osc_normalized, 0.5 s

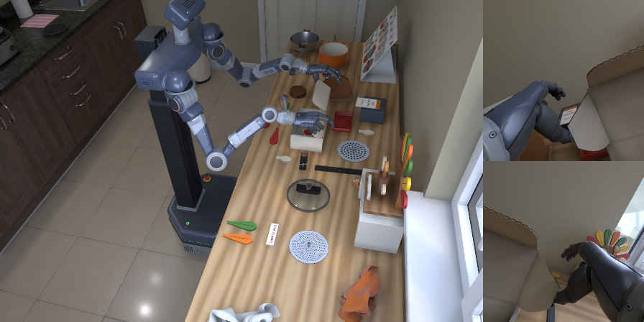R 653 -112 195, 63 20 -75, 77 -13 62, 76, tips 10 1 124, 23 92 126, 7 93 125, -10 40 66, -22 39 60. L 655 213 196, 64 -21 -74, -77 -11 -63, 76, tips 11 -2 124, 24 -92 126, 7 -92 125, -10 -40 66, -21 -39 60. Base. Camera 732 -1437 1279, -24 68 -69, 96 25 -8

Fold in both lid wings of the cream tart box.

[-0.087, 0.243, -0.051, 0.262, 0.239, 0.328, -0.59, 0.021, -0.001, 0.000, 0.000, 0.000, 0.000, 0.000, 0.000, 0.000, 0.000, 0.000, 0.000, 0.000, 0.000, 0.000, -0.096, -0.234, -0.054, -0.256, 0.255, -0.325, -0.59, 0.015, 0.000, 0.005, 0.000, 0.000, 0.000, 0.000, 0.000, 0.000, 0.000, 0.000, 0.000, 0.000, 0.000, 0.000, 0.000, 0.000, 0.000]
